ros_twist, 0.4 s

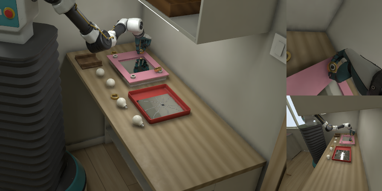R 516 -488 59, 0 0 -100, 94 -34 0, 35, tips 15 22 124, 24 71 125, 6 71 125, -10 43 56, -22 42 51. Base. Camera -1412 -765 1033, 83 10 -55, 16 -98 6

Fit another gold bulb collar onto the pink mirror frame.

twist: {linear: {x: 0.001, y: 0.000, z: -0.010}, angular: {x: 0.00, y: 0.00, z: 0.00}}
gripper: {position: 0.020}
thumb: {thumb_x: 0.000, thumb_y: -0.010, thumb_z: 0.005}
index: {index_x: 0.000, index_y: 0.006, index_z: 0.002}
middle: {middle_x: 0.000, middle_y: 0.006, middle_z: 0.001}
ring: {ring_x: 0.000, ring_y: 0.000, ring_z: 0.000}
little: {little_x: 0.000, little_y: 0.000, little_z: 0.000}
cmd_vel: {linear: {x: 0.000, y: 0.000}, angular: {z: 0.000}}
